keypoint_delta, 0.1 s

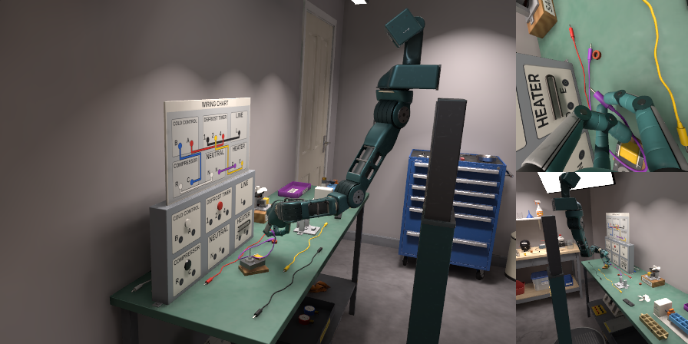R 76 556 1464, -14 80 58, 19 60 -78, 20, tips 0 30 106, 11 6 149, -12 7 149. Base. Camera 1504, 1 21 98, 100 -3 0

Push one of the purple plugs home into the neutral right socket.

R498469491499496502493481528t500500500i488494492m514493492 B500500500
